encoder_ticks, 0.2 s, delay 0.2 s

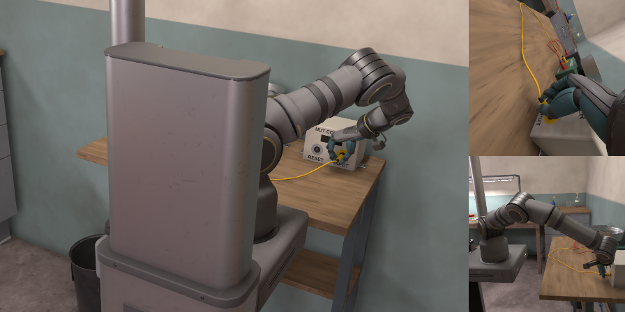R joints 42 61 35 70 15 61 -124, 565 -60 840, 24 9 -97, -1 100 9, 7, tips 13 31 104, 18 50 105, 3 50 105. Torso joints 522. Base. Camera -707 -319 1381, 84 37 -40, 43 -90 7
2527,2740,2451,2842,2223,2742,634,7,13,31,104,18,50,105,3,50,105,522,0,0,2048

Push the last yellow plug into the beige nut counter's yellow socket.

2492,2758,2429,2777,2209,2803,689,0,14,43,100,18,42,102,4,44,103,522,0,0,2048
